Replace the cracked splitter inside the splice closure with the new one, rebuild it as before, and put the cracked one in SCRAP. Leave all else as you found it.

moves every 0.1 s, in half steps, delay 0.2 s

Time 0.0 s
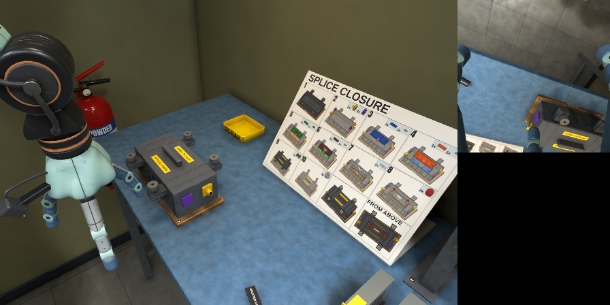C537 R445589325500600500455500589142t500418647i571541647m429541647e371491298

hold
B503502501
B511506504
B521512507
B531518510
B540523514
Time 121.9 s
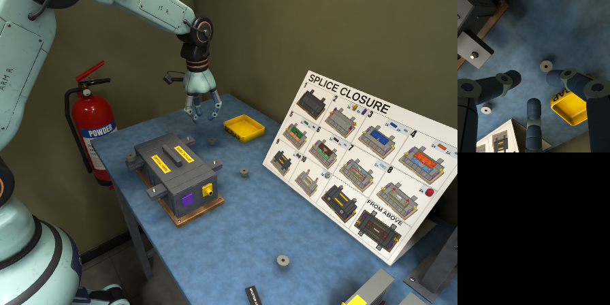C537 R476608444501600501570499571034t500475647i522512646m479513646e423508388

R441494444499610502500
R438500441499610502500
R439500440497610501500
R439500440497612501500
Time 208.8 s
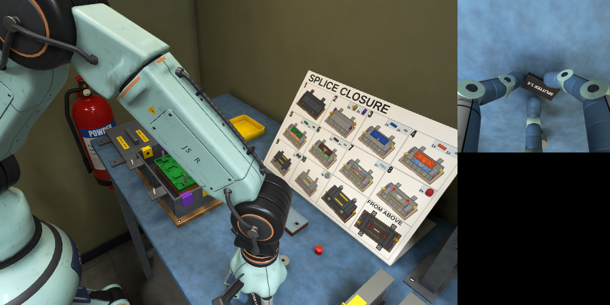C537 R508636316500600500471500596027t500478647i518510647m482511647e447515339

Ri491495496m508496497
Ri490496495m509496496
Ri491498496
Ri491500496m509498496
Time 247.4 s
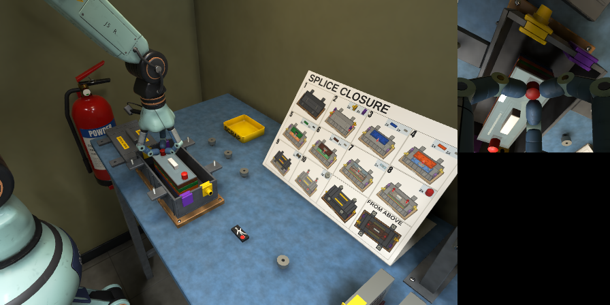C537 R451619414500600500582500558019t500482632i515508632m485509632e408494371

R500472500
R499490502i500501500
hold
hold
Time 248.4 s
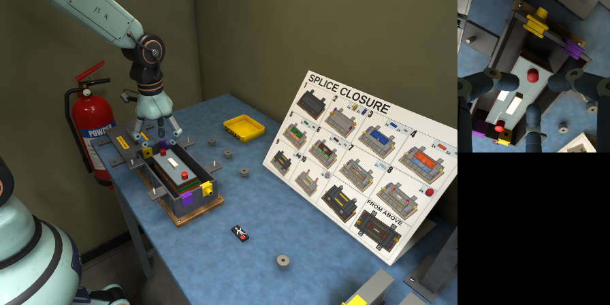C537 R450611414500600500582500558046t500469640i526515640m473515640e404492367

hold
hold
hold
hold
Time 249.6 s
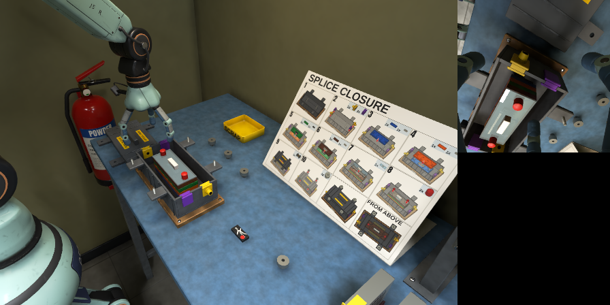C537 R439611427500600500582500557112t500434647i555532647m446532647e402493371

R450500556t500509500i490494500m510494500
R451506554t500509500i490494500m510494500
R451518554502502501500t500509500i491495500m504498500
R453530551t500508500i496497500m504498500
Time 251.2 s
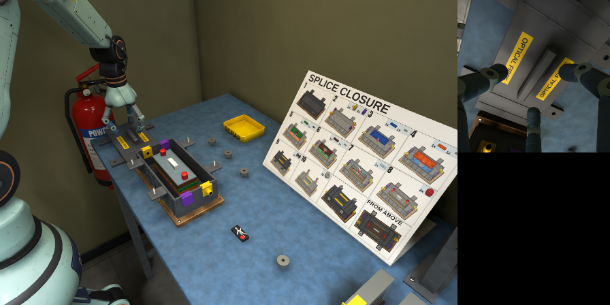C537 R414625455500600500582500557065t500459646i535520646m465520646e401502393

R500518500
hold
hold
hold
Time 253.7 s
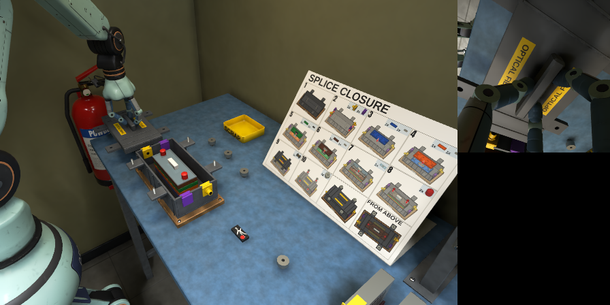C537 R415618454500600500582500557029t500492646i525517647m475517646e400498387

R549456441
R561486427
R567498421
R567500421500498500500
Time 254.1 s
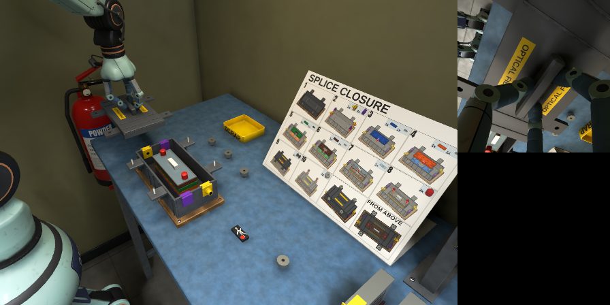C537 R422599445500600500582500557029t500492646i525517647m475517646e398493374

R566500419
R565500420
R568500420
R568500420
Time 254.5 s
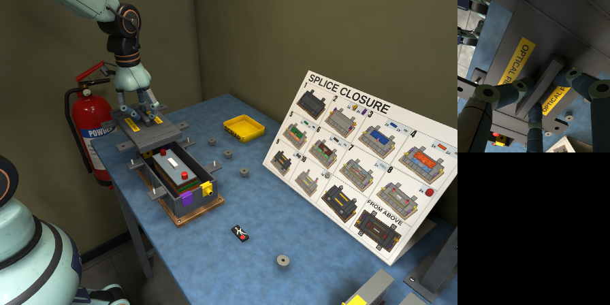C537 R437599428499600501582500557030t500492646i525517647m475517646e398490364

R565498423
R560500429
R548508443
R536518459
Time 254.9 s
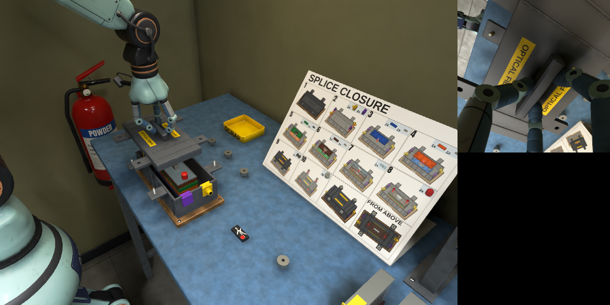C537 R449599412499600501582500557030t500492646i525517647m475517646e397489360

R518522479
R507522493
R501514498
hold
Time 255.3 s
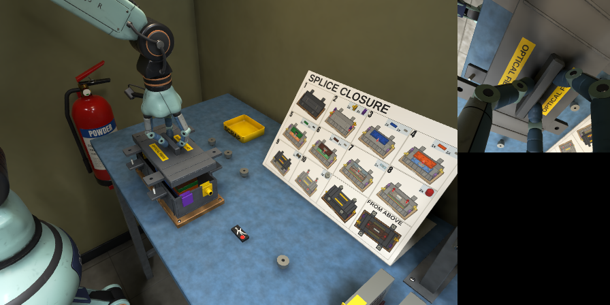C537 R459603400499600501582500557030t500492646i525517647m475517646e400490360

hold
hold
R498502499503498499500
R497508498504498500500
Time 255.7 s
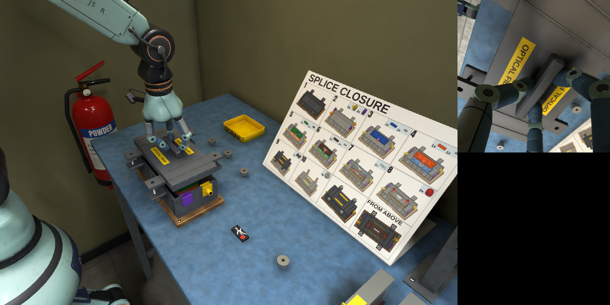C537 R459605400500600500582500557030t500492646i525517647m475517646e401490361

R497508498504498500500
R497508501
R499510502
R500512500
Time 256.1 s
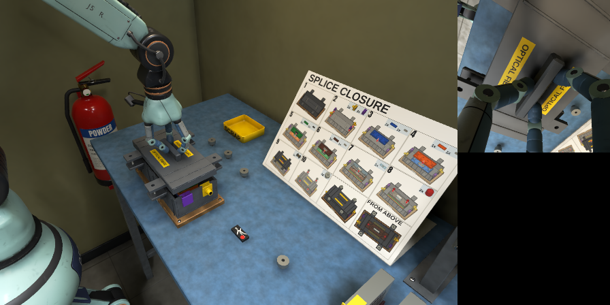C537 R458606400500600503581499559032t500492646i527517647m473517647e401490361

R500510500
R500508500
R500508500
R500510500
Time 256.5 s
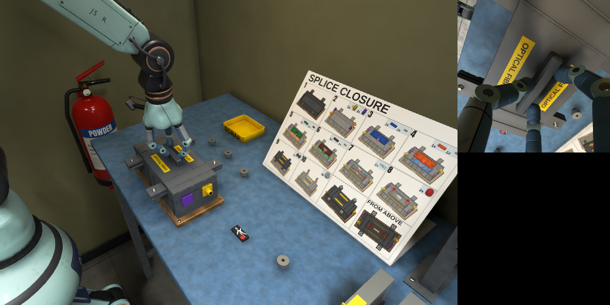C537 R458609400500600503581499559035t500492646i530517648m470517647e402491362

R498510499
R500498500
hold
hold
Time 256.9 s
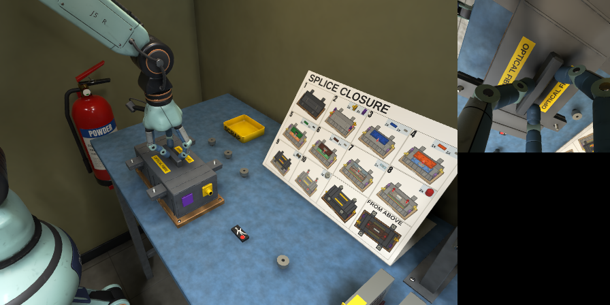C537 R458610400500600503581498559035t500493646i530518648m470517646e403491362

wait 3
R500502500t500511494i495497499m505497500
R498500499t500504498i498499500m502499500
Rt500499500i501500500m499500500
Rt500496501i504500500m496500500
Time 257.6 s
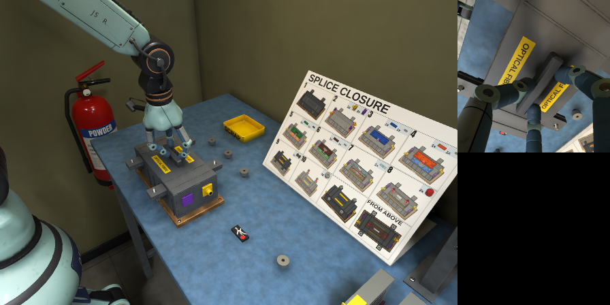C537 R458610400500600503581499559035t500493646i529519648m471518647e403491362

Rt500495500i505501500m495501500
Rt500476500i511504499m488505500
R500500500i510504498m488505499
Ri504501499m495502499
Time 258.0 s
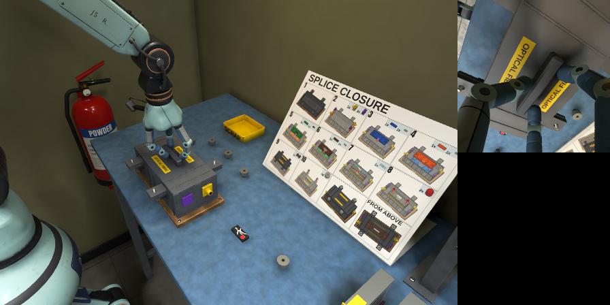C537 R458610400500600503581499559044t500488646i533520648m467520647e403491362

R500498500i497498500m503499500
R500486500497500501500i492496500m507496500
R500470500i491495500m509495500
R500462500497500501500i492496500m509495500
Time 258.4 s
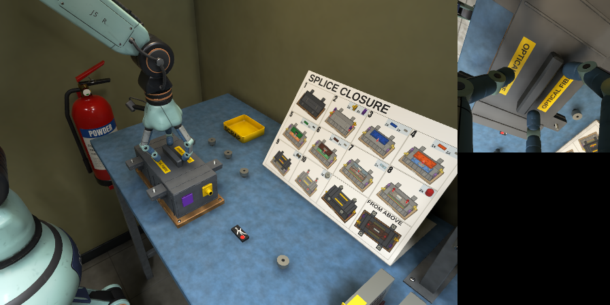C537 R458609400500600503581499559065t500467646i538522647m461522647e403491362

R500462500496500500500i495497500
R502476501
hold
R500500500
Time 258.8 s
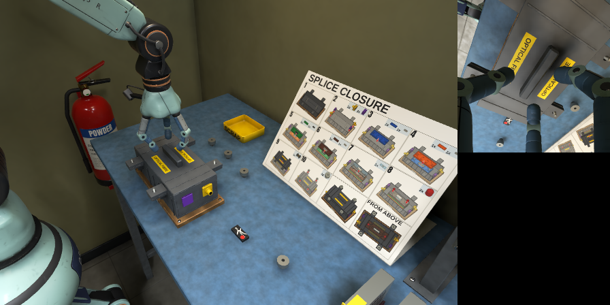C537 R458601400500600500581500559051t500467646i529517647m471517647e399490360

hold
R502500501500498500500t500504500i496497500m504498500
R515502514500488500500t500505500
R532504528500474500500t500505500i495497500m504497500
R552506545500454500500t500501499i497499499m502499499
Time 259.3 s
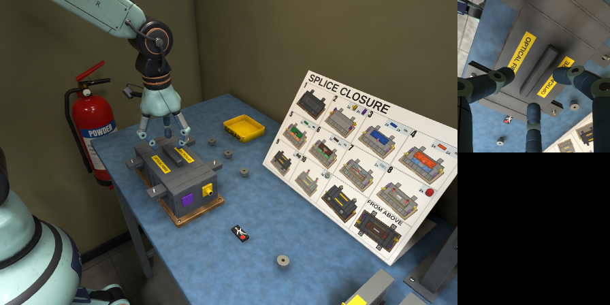C537 R458601400500600500581500559048t500468646i528516647m472516647e399490360

R567508562501440498500t500508498i488494496m511493496
R578510571503432499500t500503500i496498499m504498499
R581510573502428501500t500510497i488493495m512493495
R581522570501422498500t500498501i505502502m496502502
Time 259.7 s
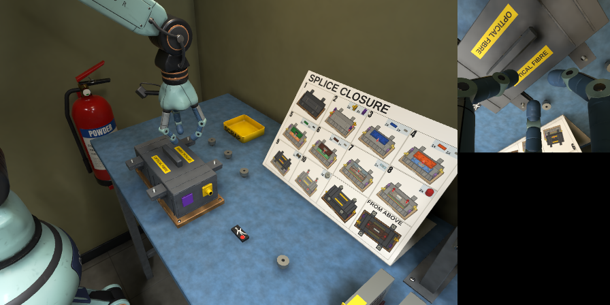C537 R469602409500600500558501582035t500474646i521512646m478513645e409494367

R574538566501420498500
R560562555501422498500i508504503
R544584540503426499500
R531584527503438499500
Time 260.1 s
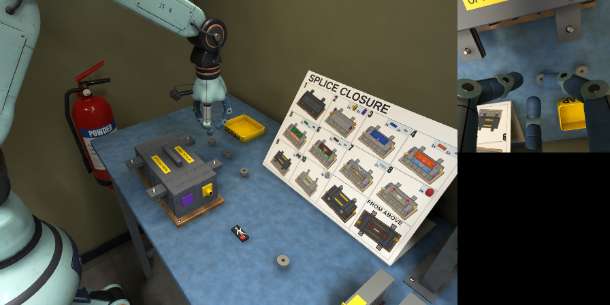C537 R485606423499600499511501599026t500478645i517510645m482510644e425505379

R521572518502450497500
R516552512502462497500
R509536508501474498500
R504518505500488500500
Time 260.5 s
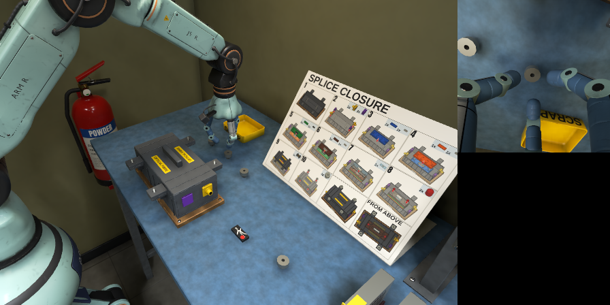C537 R495624431499600500457500590035t500475646i522513646m478513646e435516387

hold
R500500500
hold
R500502500
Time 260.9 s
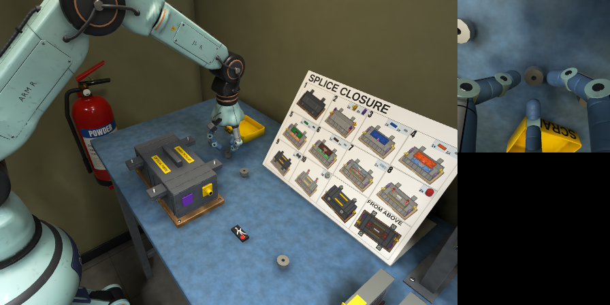C537 R496629432500600500446500584035t500475646i522513646m478513646e437519389

R500516500
R500532500
R500534500
R500528500
R498516499
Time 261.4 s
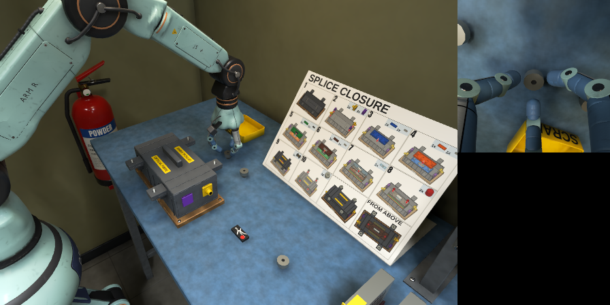C537 R496633432500600500446500584035t500475646i522513646m478513646e438521390

hold
hold
hold
Rt500504500i496498500m504498500
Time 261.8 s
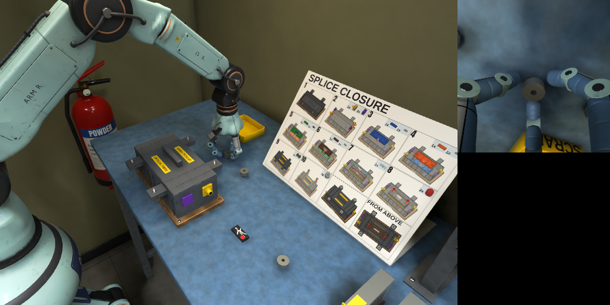C537 R496637432500600500446500584035t500475646i522513646m478513646e439523391

hold
Rt500504500i496498500m504498500
Rt500504500i496498500m504498500
Rt500504500i496498500m504498500
Rt500504500i496498500m504498500
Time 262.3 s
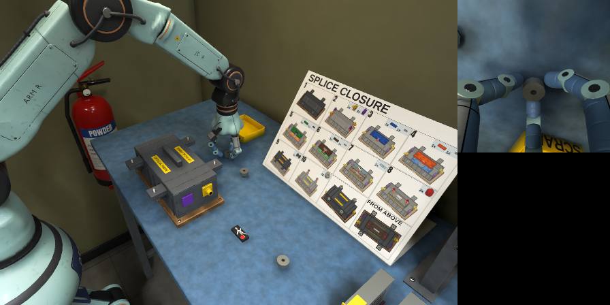C537 R496636432500600500446500584027t500479646i519511646m481511646e439523391

Rt500501500i499500500m501500500
Rt500504498i494497497m506497497
Rt500508496i489494494m511494494
Rt500510495i486492492m514492492
Ri487492493m513492493
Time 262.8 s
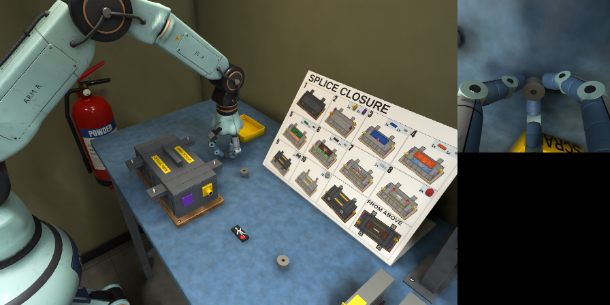C537 R496636432500600500446500584021t500482646i516509647m484510647e439523391

hold
Rm512492494
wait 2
R500492500500496500500t500509496i489493494m511493494
R500480500500490500500t500508497i490493495m510493495
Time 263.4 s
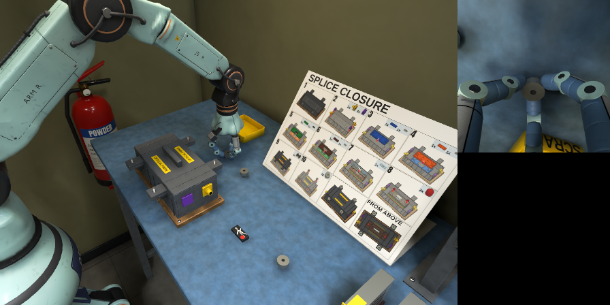C537 R496637432500600500446500584020t500482646i515509646m485509646e439523391

R495452497500478500500i491494495
R487424494500464500500t500507497m509494496
R474404488500452500500i491495496
R462396481500446500500i492495496m508494496
